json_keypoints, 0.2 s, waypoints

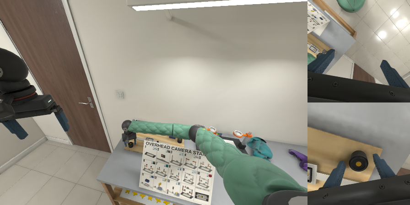R 771 -5 41, 0 0 -100, -1 100 0, 67. L 499 255 538, 0 0 -100, 0 100 0, 110. Base. Camera 151 -22 796, 83 -25 -50, -29 -96 0
{"right": {"points": [770.6, -4.6, 160.6, 770.8, -48.0, 40.7, 770.3, 38.6, 40.6]}, "left": {"points": [499.5, 254.9, 657.6, 499.2, 319.9, 537.6, 499.3, 189.9, 537.5]}, "base": [0.0, 0.0, 0.000]}

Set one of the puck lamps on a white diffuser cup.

{"right": {"points": [771.4, -4.7, 160.1, 771.4, -28.1, 40.1, 771.1, 18.5, 40.1]}, "left": {"points": [499.6, 254.8, 657.5, 499.3, 319.9, 537.6, 499.4, 189.9, 537.5]}}
